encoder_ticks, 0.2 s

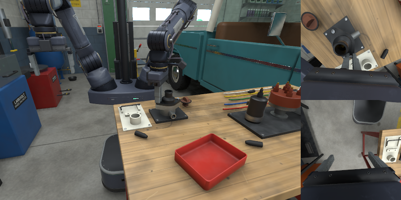R joints -18 14 -13 88 -17 80 0, 445 -242 1037, 0 0 -100, -16 99 0, 110. L joints 1 33 21 91 -33 68 -85, 492 146 921, 0 0 -100, 88 -47 0, 9. Torso joints 446. Base. Camera 1081 47 1187, -91 10 -41, 11 99 0
1838,2212,1897,3051,1854,2962,2043,110,2060,2426,2285,3079,1670,2821,1080,9,446,0,0,2048

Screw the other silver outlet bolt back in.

1838,2212,1897,3051,1854,2962,2043,110,2062,2428,2287,3079,1668,2821,1064,24,446,0,0,2048
